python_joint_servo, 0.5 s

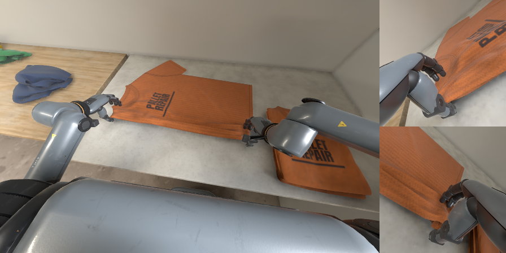R joints 20 91 -28 144 -133 68 -107, 396 -197 27, 3 1 -100, 100 -6 3, 63, tips 17 7 123, 27 87 124, 6 87 124, -16 87 121. L joints -31 40 20 138 42 -56 8, 437 406 30, 25 -1 -97, -97 5 -26, 63, tips 17 -7 123, 27 -86 124, 6 -87 124, -16 -86 121. Torso joints 548. Base. Head 8 58. Camera 118 9 488, 53 7 -85, 14 -99 0
right.servo_j([0.341, 1.583, -0.480, 2.515, -2.323, 1.184, -1.873])
right.gripper.move(0.063)
right.move_thumb(0.017, 0.007, 0.123)
right.move_index(0.027, 0.087, 0.124)
right.move_middle(0.006, 0.087, 0.124)
right.move_ring(-0.016, 0.087, 0.121)
left.servo_j([-0.534, 0.695, 0.343, 2.404, 0.731, -0.983, 0.148])
left.gripper.move(0.063)
left.move_thumb(0.017, -0.007, 0.123)
left.move_index(0.027, -0.086, 0.124)
left.move_middle(0.006, -0.087, 0.124)
left.move_ring(-0.016, -0.086, 0.121)
torso.move(0.548)
base.move(0.000, 0.000, 0.000)
head.move(0.137, 1.010)

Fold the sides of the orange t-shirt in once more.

right.servo_j([0.368, 1.605, -0.455, 2.507, -2.240, 1.195, -1.901])
right.move_thumb(0.017, 0.006, 0.123)
right.move_index(0.028, 0.087, 0.124)
right.move_ring(-0.016, 0.086, 0.120)
left.servo_j([-0.504, 0.750, 0.368, 2.413, 0.771, -1.072, 0.190])
